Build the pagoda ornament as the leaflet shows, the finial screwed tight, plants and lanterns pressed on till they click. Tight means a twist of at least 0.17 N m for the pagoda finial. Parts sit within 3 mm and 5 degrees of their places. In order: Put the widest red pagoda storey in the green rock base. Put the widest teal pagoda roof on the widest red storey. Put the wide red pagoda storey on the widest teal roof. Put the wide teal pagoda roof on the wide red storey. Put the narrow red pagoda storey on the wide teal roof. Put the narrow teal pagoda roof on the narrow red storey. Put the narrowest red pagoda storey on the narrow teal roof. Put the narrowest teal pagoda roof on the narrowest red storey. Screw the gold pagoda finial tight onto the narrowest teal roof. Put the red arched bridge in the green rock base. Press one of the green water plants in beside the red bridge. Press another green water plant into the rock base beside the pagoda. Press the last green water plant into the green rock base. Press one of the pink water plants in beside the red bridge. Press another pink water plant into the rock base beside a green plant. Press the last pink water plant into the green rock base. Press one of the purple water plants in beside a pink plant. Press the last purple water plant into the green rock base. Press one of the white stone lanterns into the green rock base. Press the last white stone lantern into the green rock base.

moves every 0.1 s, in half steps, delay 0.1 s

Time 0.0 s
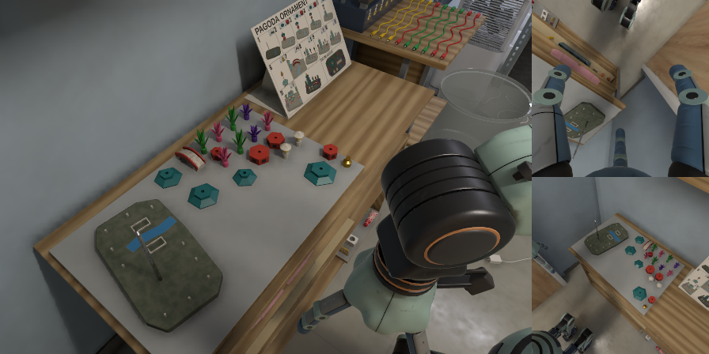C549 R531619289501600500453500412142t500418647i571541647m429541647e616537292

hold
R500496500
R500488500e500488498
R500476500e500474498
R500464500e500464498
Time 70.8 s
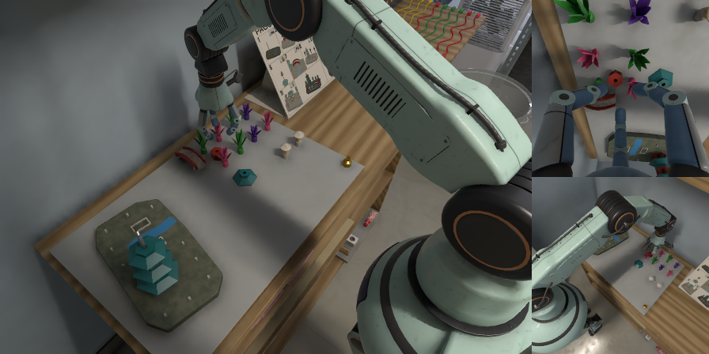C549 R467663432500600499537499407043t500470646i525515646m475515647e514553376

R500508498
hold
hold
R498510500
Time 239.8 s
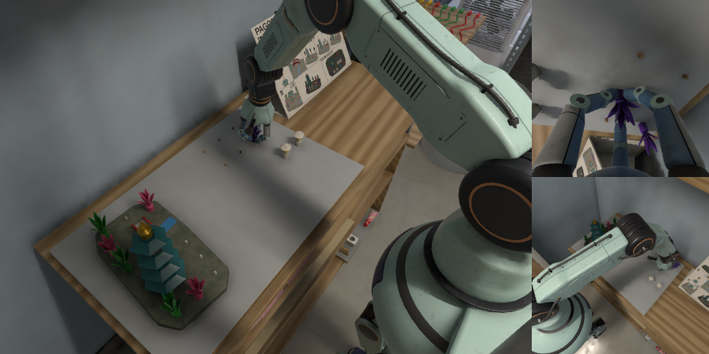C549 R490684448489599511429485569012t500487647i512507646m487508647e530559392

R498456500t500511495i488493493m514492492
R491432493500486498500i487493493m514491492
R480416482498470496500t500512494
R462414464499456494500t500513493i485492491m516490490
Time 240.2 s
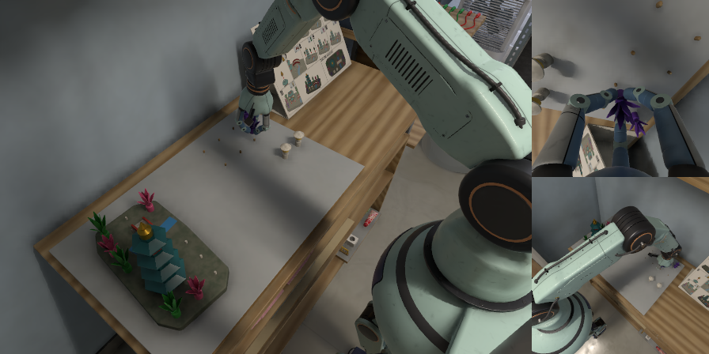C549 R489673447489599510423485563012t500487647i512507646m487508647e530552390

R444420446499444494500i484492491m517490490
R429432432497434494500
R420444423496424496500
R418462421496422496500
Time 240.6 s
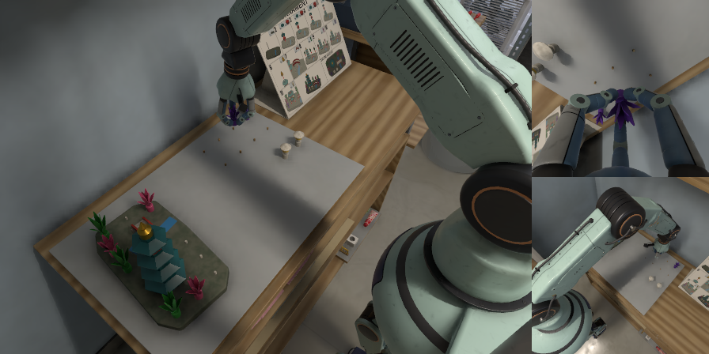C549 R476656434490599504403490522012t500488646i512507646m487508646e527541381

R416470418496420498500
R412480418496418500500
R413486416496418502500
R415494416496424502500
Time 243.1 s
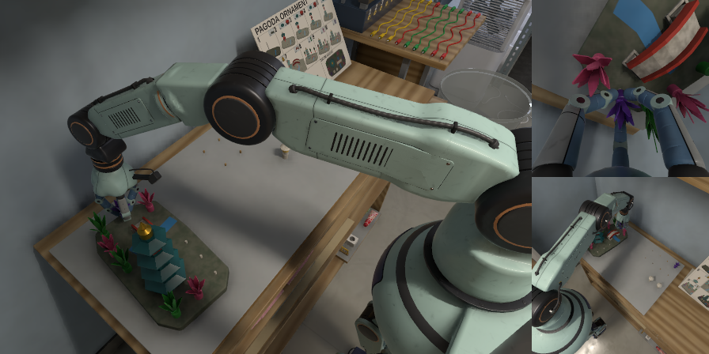C549 R415676374494599492451490414012t500488646i512507646m487508646e493578352

R500510500
R500510500
R500510500
R500508500
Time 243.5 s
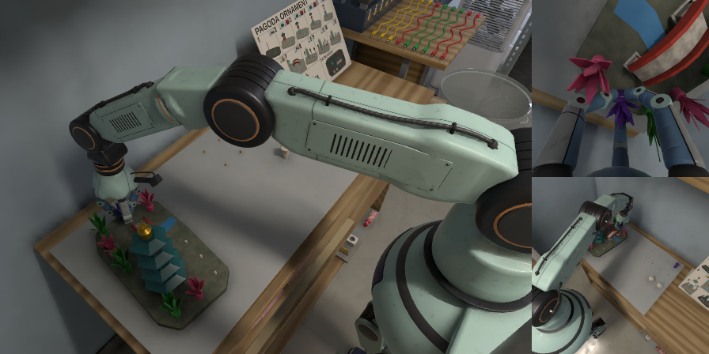C549 R415678374494599492451490414012t500488646i512507646m487508646e493579352

R500508500
R500508500
hold
R500500500
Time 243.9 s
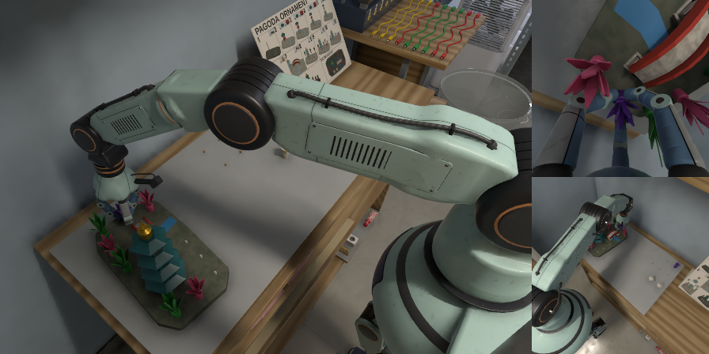C549 R414679374494599492451490414011t500488646i512507646m487508646e492580352

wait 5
Rt500506498i492496496m509494496
Rt500501500i499500500m501500500
Rt500498500i502501500m498501500
Rt500496500i503502500m497502500
Rt500489499i509505499m492505499
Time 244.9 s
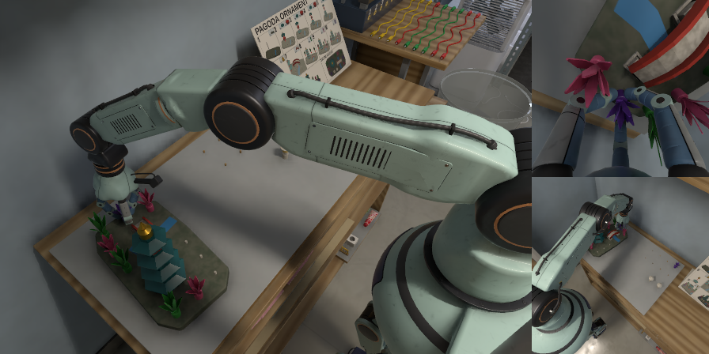C549 R415679374494599492451490414015t500487647i513508647m485509647e492580352

Rt500487500i511506500m489506499
Rt500490500i508505501m493504500
Ri507503501m497501500
R502502498t500499500i506503501
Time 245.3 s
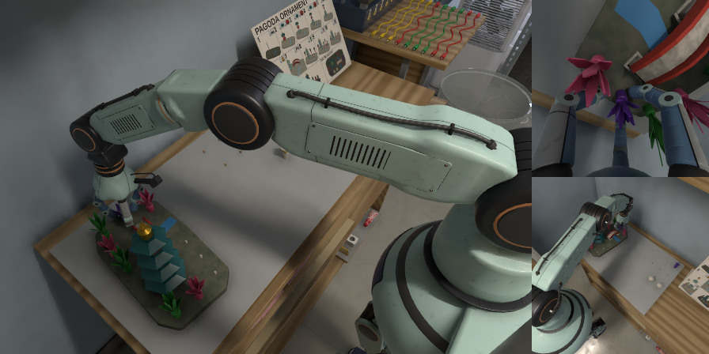C549 R414679375494599492451490414036t500474647i520512646m476514646e492580352

Ri506502501
R500488498i507502501m501500500
R500462500i507502502
R500440500500502500500i503501501
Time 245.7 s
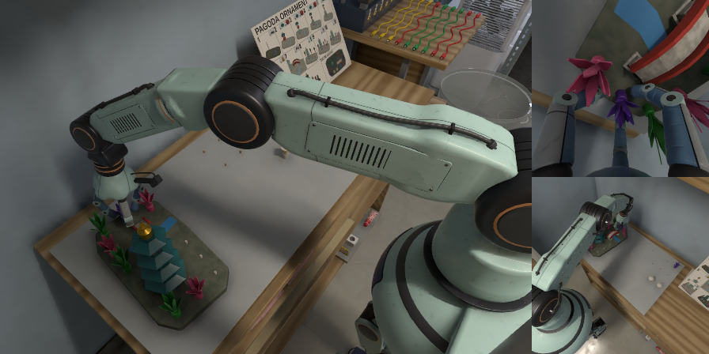C549 R415678374494599491451490414039t500473647i523514646m476514646e493579352

R502430502i498499500
R512434517500508500500
R526444539500516500500
R543456563500526498500t500498500i500501500m498501500
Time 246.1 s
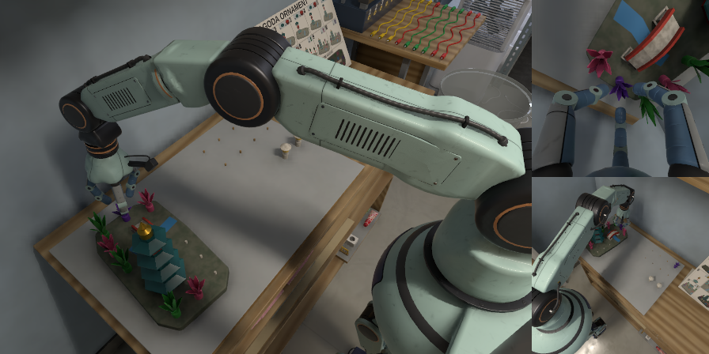C549 R416664376494599492448490415040t500473647i525514647m477514646e495568353

R557464583502536498500
R566472596502542498500
R570480600502548498500
R568486600502552500500
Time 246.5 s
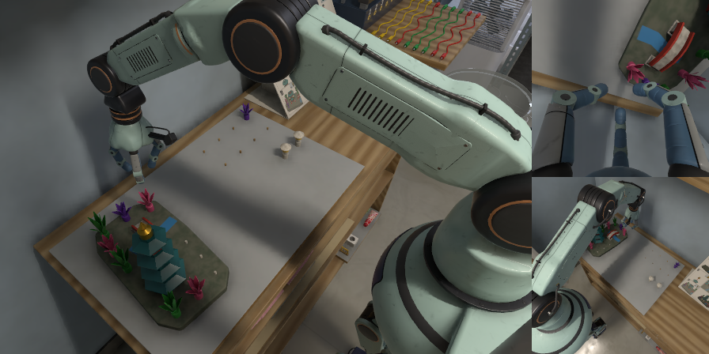C549 R427656393492600495428491431042t500471647i525515647m475515646e502556360

R568490598502554500500
R570494600502558500500
R570496600502560502500
R572500600502562504500
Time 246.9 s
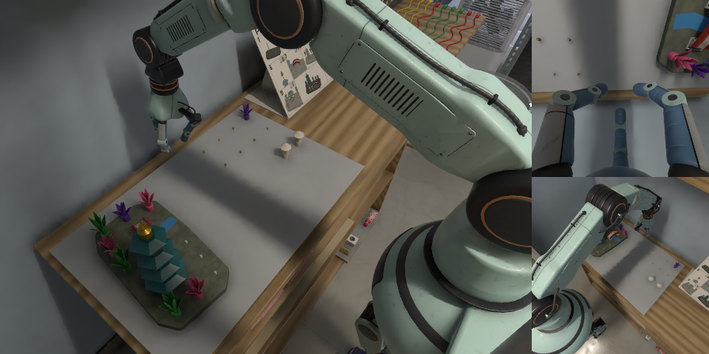C549 R443653415490600499406491467043t500471647i525515647m475515646e511551370

R570502598502560504500
R571506602502562504500
R571510602501560506500
R570512598501556506500
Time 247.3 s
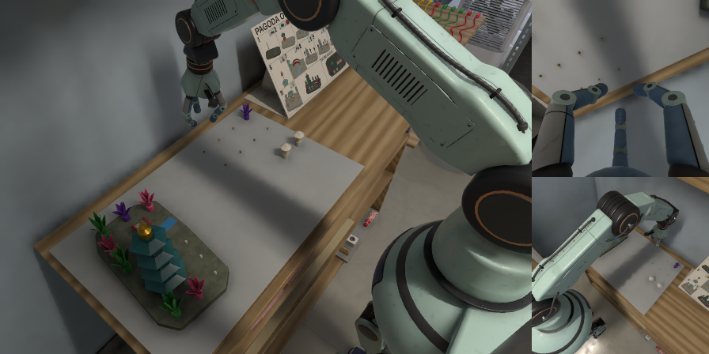C549 R460654440488599506403487519043t500471647i525515647m475515646e522551382

R570516598501552506500
R568522598501548506500
R568530596499544506500
R557538583501534506500
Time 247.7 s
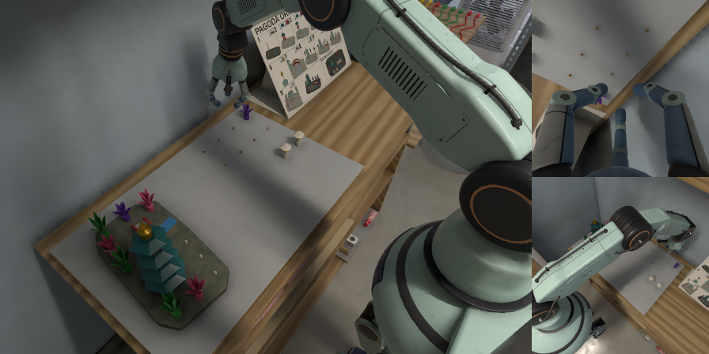C549 R474657460487599510416483551043t500471647i525515647m475515646e528557390

R544546561502526504500
R528546539502518504500
R510532515
R502520502502502500500
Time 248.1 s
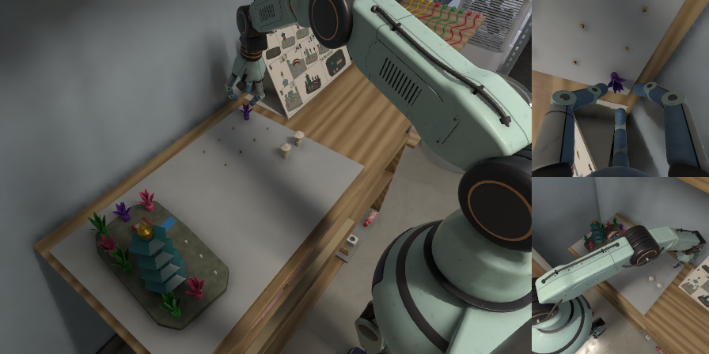C549 R484667474485598513429480568043t500471647i525515647m475515646e533568397

R498510500
R500506500500500500500
hold
R500500500
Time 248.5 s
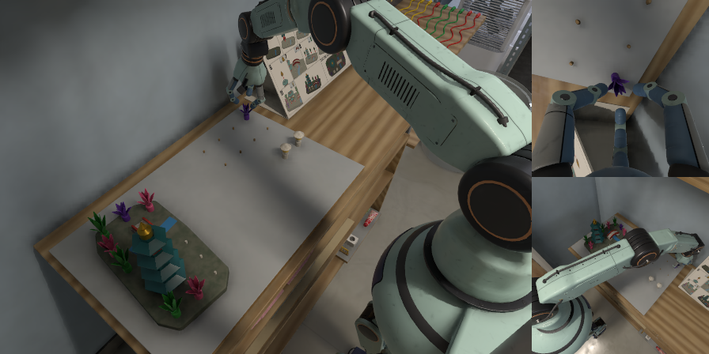C549 R484669474485598514430480568043t500471647i525515647m475515646e533570398

hold
hold
R498512500
R496528502
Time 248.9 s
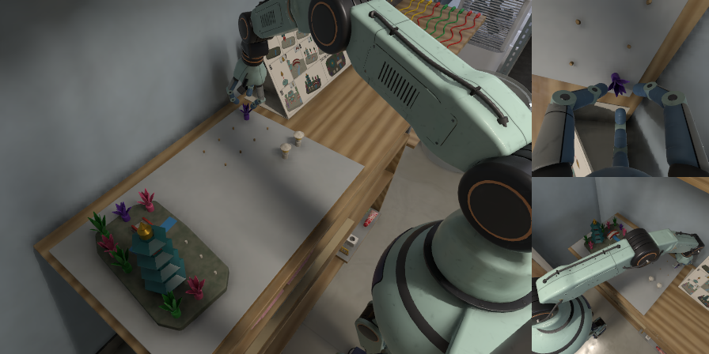C549 R484670474485598514430480568043t500471647i525515647m475515646e533570398

R498544502
R500554500t500505500i495497500m504497500
R500548500
R500536500t500505500i495497500m504498500
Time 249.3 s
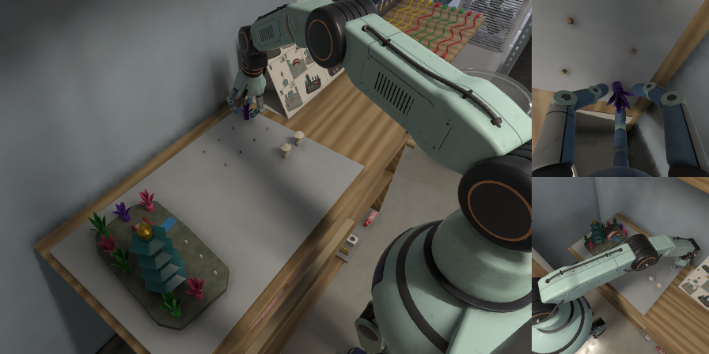C549 R484680474486598513430480568038t500473647i523514647m476514647e532578399

R500524500t500501500i499499500m501500500
R500514500t500504498i494496497m505497498
Rt500502500i499499500m502498500
Rt500504499i494497498m505497498
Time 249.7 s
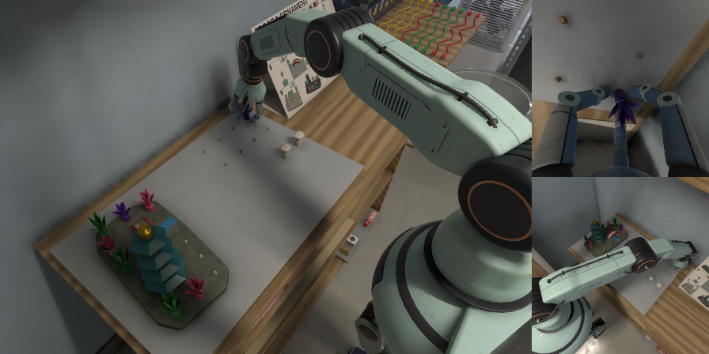C549 R484684474485598514430480568027t500478646i518510646m481511646e532583399

Rt500502501i498499501m502499501
Rt500503501i497498501m503499501
Rt500503501i498499501m502499501
Rt500505500i496498500m504498500
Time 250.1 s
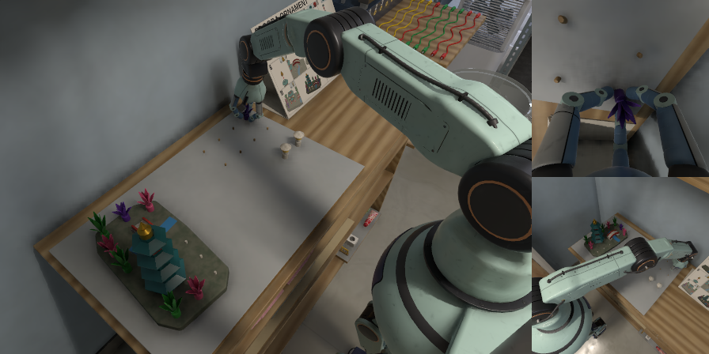C549 R484684474485598514430480568020t500481647i515509647m484510647e532583399

Rt500505500i495497500m504497500
Rt500505500m504498500
Rt500501499i499499499m501499499
Rt500505497i493496496m507496496
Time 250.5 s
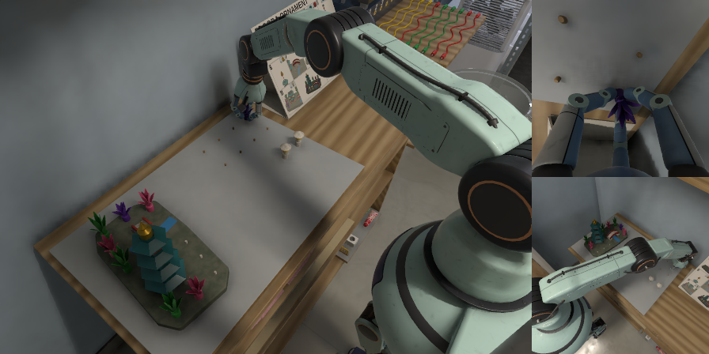C549 R484684474485598514430480568015t500485647i512507648m486508647e532583399

Rt500510494i487492491m513493492
Rt500513494i484491490m516491491
Rt500512494
hold
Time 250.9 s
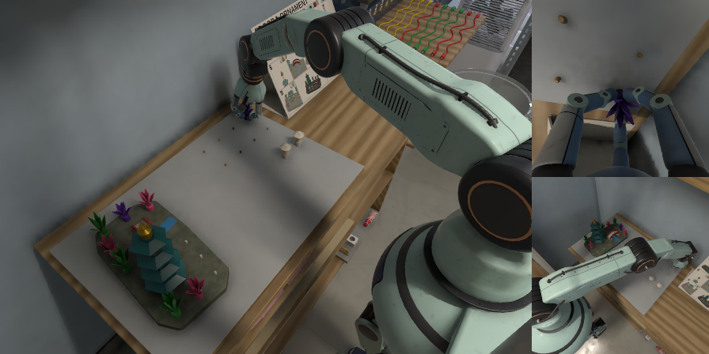C549 R484684474485598514430480568012t500486646i511506646m487507646e532583399

hold
R500478500
R500460498500498498500
R500460484500494498500
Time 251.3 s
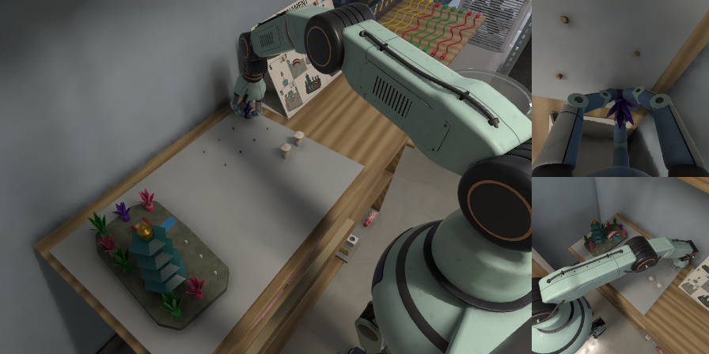C549 R484681474485598514430480568012t500486646i511506646m487507646e532581399

R496470463500488498500
R493476435500478496500
R492478411501466492500
R490480390499456490500
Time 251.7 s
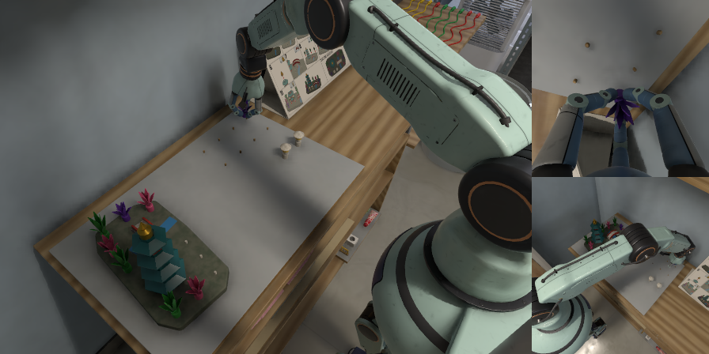C549 R483675464486598513421481558012t500486646i511506646m487507646e531567396

R489484380499448490500
R489486380497442490500
R487488378497434490500
R487490380497432492500
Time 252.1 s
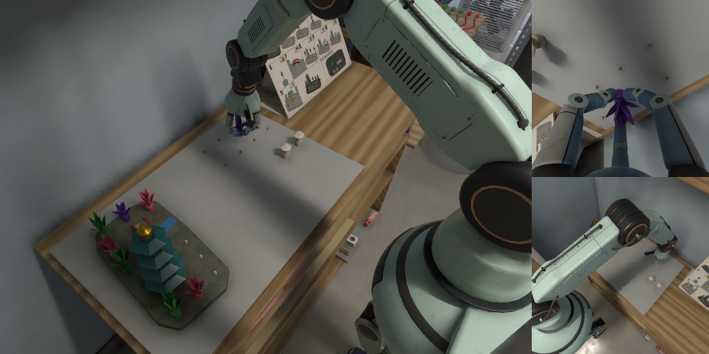C549 R480671434489599507402488515012t500486646i511506646m487507646e526546383

R487492378495428491500
R489494378495426491500
R489494380495426493500
R487494378492424495500
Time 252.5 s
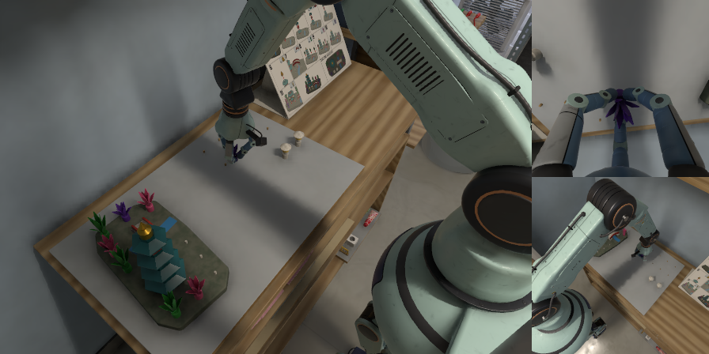C549 R478669411492600500406493468012t500486646i511506646m487507646e522539375

R487496378492426495500
R487498380492428497500i484493491
R489498378492428499500
R489498378492432501500
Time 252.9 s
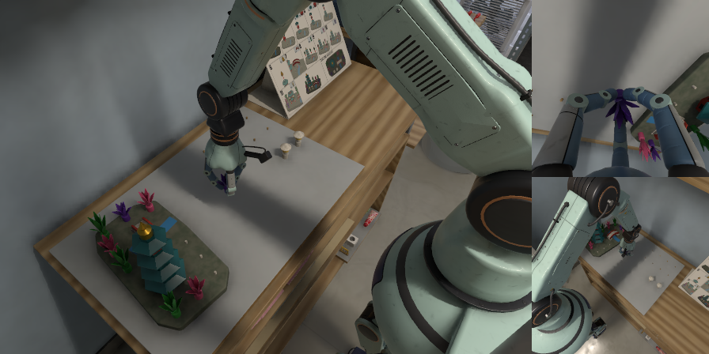C549 R475668380497600492443492418012t500486646i511506646m487507646e517532360

R487500378492436503500
R487502382492442503500
R489504384492450503500
R489508394492460503500
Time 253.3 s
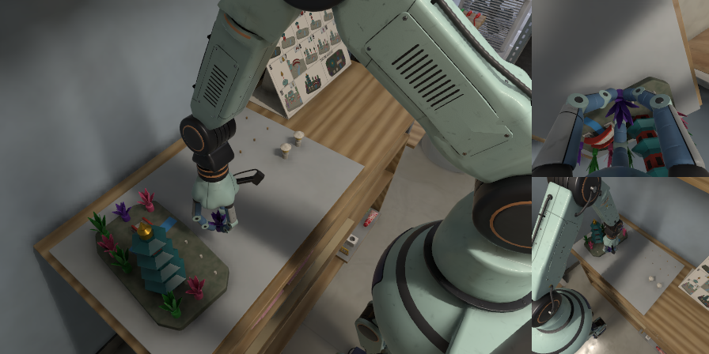C549 R473668357500599487481487403012t500486646i511506646m487507646e513530351

R491510413494468503500
R495514439496480502500
R496518461498488502500
R498520482
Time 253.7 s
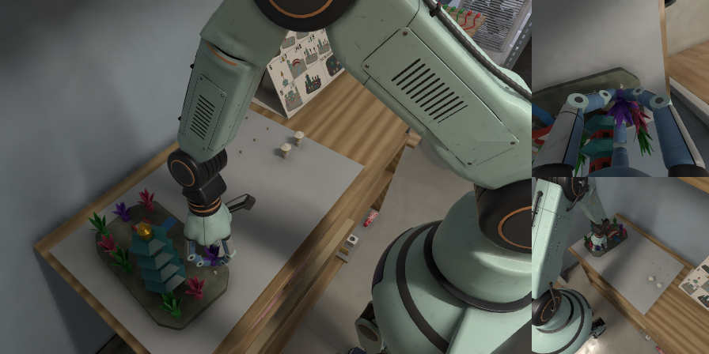C549 R471671339501599484503484401012t500486646i511506646m487507646e508532341

R498520496
R498514502498500500500
R500506502
hold
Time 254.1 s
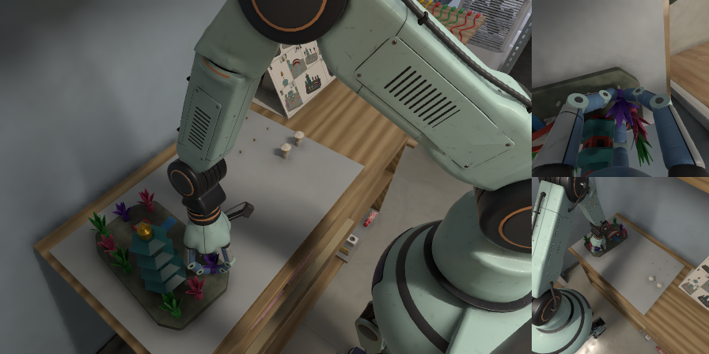C549 R471674338501598483504483402012t500486646i511506646m487507646e506534341

hold
hold
R502502498504500500500
R504506498510500503500
R504508498510500503500i485494492m516492491
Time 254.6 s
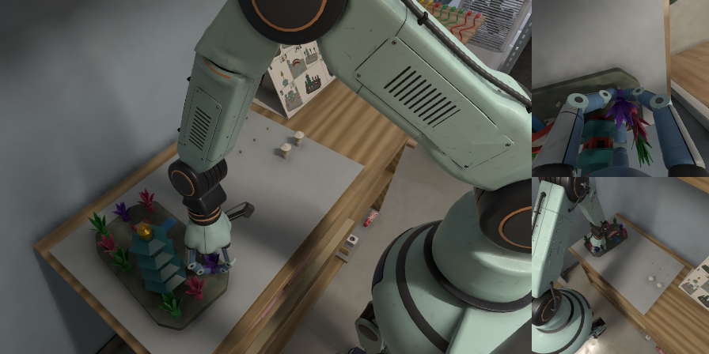C549 R472675338501599484503484401012t500486646i511506646m487507646e506534341

R502508498
R500508498
R500508500
R500510500
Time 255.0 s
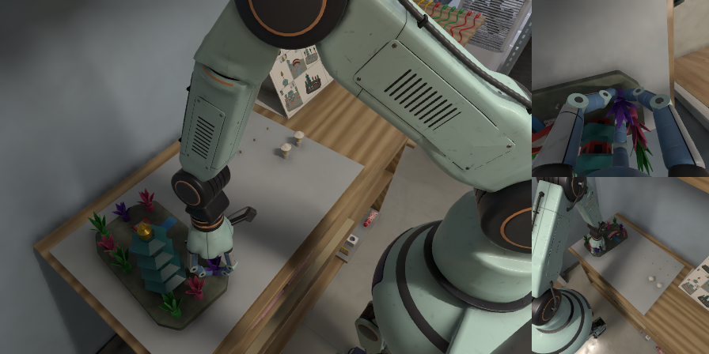C549 R472676338500599488504488401012t500487646i511507646m487507646e506534339

R500510500t500507496i490496495m512495494
R500510500
R500510500
Rt500509496i488495494m513493493
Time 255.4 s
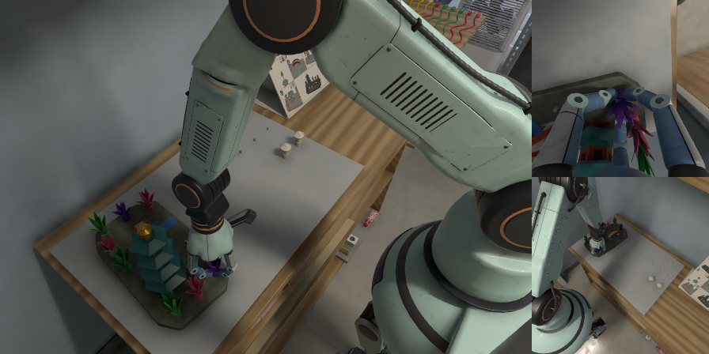C549 R472678338500599488504488401012t500486646i511507646m487508646e504536340

R500500500t500510496i487494493m515492492
Rt500511495i486494492m516492491
hold
hold
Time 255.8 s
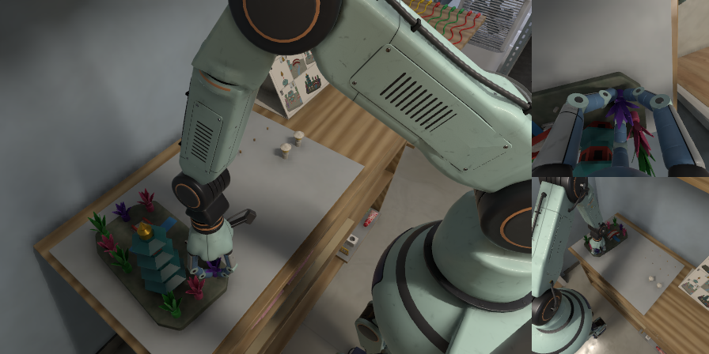C549 R472678338500599488504488401012t500486646i511507646m487508646e505536340

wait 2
Rt500508496i489495495m512494494
R502500498t500503499i496498498m504498498
Rt500499500i501501500m499500500
Rt500497500i503502500m498502500
Rt500495500i504503500m496503500
R500502500t500488500i511506500m490506500
Rm491505500
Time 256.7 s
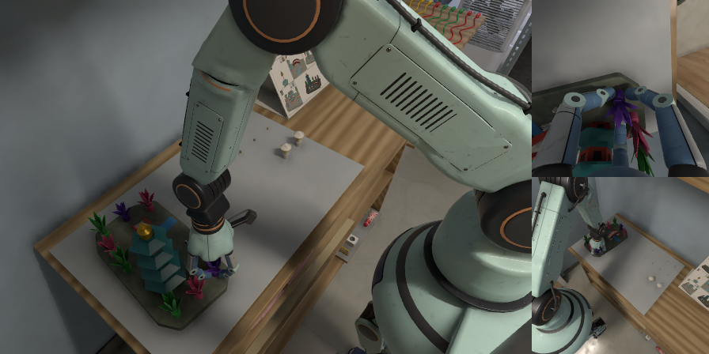C549 R472679338500599488504488401021t500482646i514509646m483510646e505536340

Rt500494500m495503500
hold
Ri501501501
R500494500
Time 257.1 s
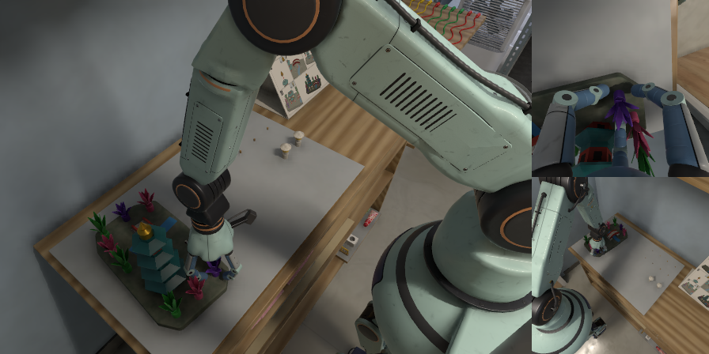C549 R472679338500599488504488401038t500473646i523513646m476514646e505536340

R500472500
R500448500
R502440498
R502446502500502500500
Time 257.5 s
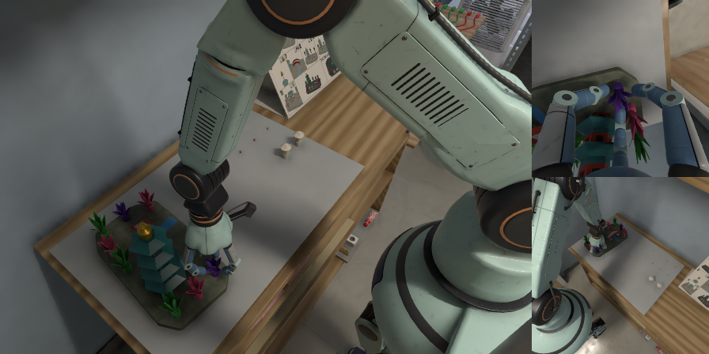C549 R472671338500599488504488401038t500473646i523514647m476514646e508531339

R508462519500506500500
R518478542500512498500t500498500i502501500m499501500
R529486568500522496500
R537490588500532496500
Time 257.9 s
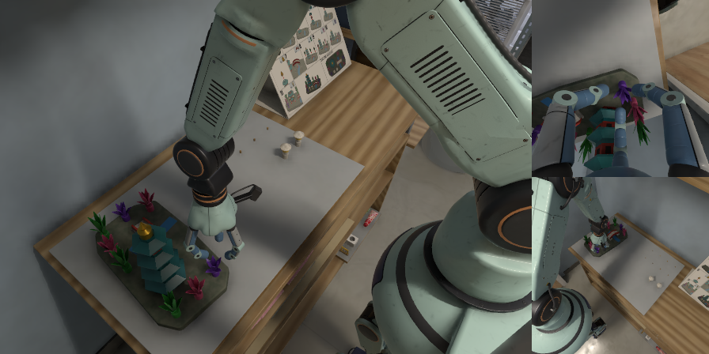C549 R475663344499599488496488401040t500472646i524514647m476514646e514525340

R545494604500544496500
R550496612501554494500
R550498614501558494500
R550502612501560494500
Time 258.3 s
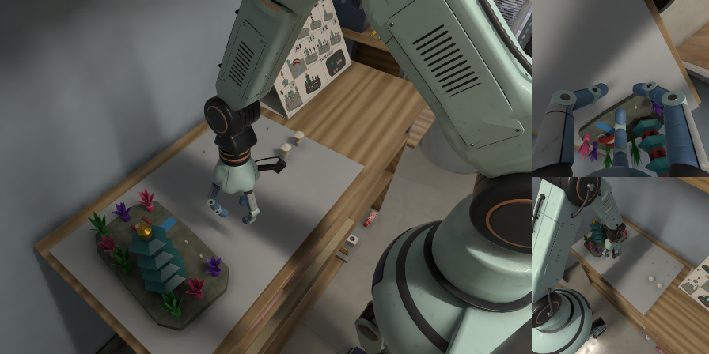C549 R485662367499599488461489409042t500471646i525515647m475515646e521523352

R552504616501564494500
R550504614503566494500
R550504614503564494500
R550506614501562494500
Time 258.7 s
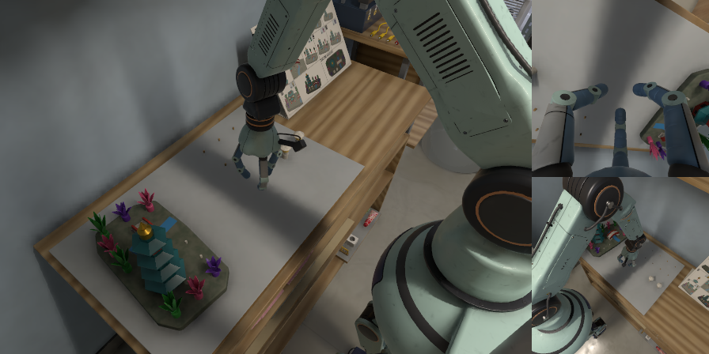C549 R496662393497599490422491438042t500471646i525515647m475515646e529525366

R550510612501560494500
R550512612500556496500
R545514605500544496500
R539516589502534496500
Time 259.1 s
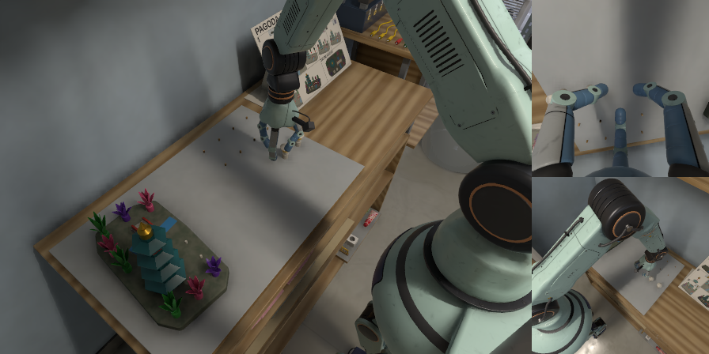C549 R507665418496599490403494477042t500471646i525515647m475515646e536531379

R529518566502524498500
R519520544502514498500
R508516521502506500500
R504514504
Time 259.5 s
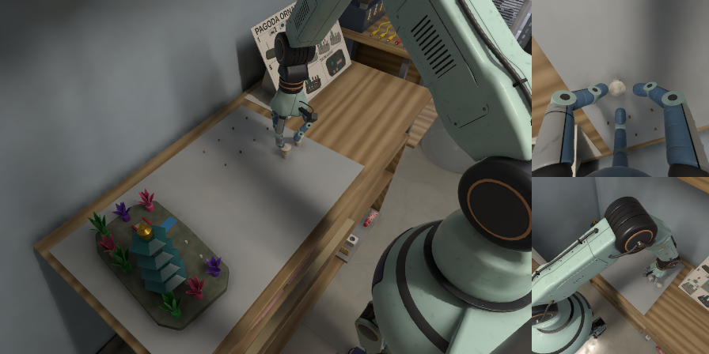C549 R513669431496600491400495493042t500471646i525515647m475515646e540539388

R500508500
R500506500
hold
hold
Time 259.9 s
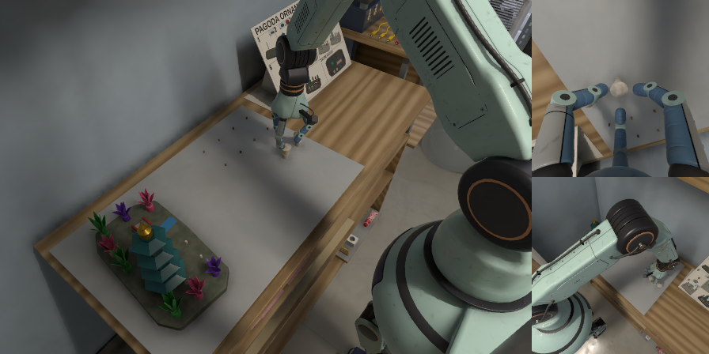C549 R513670431496600492400495493042t500471646i525515647m475515646e540540388

hold
R498512498500500498500
R498526498
R500542500
R500550502t500504500i495497500m504498500
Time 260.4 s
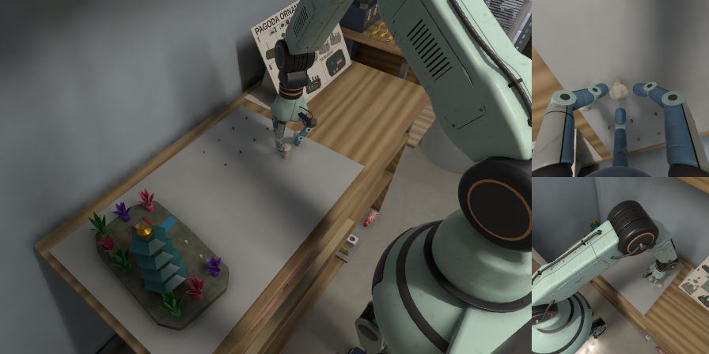C549 R513673431497600492400496493042t500471646i525515647m475515646e539542389

R500548500
R500536500500500500500t500504500m504498500
R500522500i499499499m501499500
R500512500t500503499i495497498m504497499
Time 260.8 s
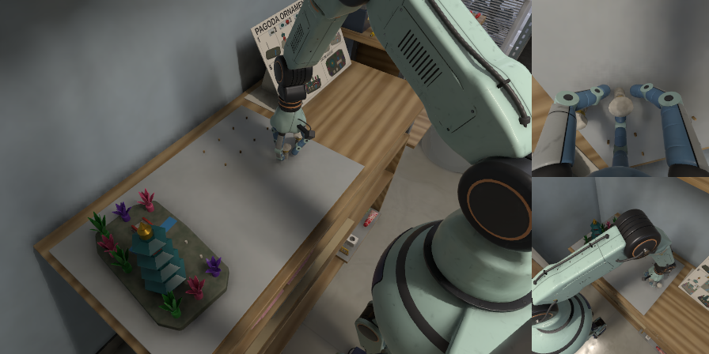C549 R513684431497600491400496493033t500476646i521512647m479513646e537550393

Rt500502500i499499500m502499500
Rt500504499i495497498m505497498
Rt500503501i498499501m503499501
Rt500503501i497498501m502498501
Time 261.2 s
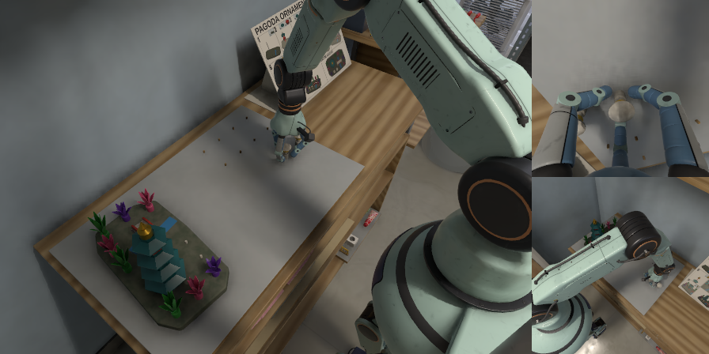C549 R513685431497600492400496493025t500479646i517510645m482510645e537550393

Rt500503501m502499501
Rt500505500i496498500m504498500
Rt500505500i496497500m504498500
Rt500505500i496497500m504497500
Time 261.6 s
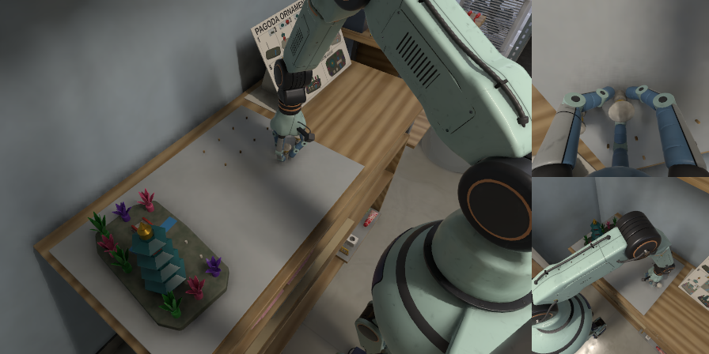C549 R513685431497600492400496493019t500483647i515509647m485509647e537550393

Rt500501500i499500500m501499500
Rt500505497i493496496m507496496
Rt500510494i487493492m513493492
Rt500514493i484491490m516490490
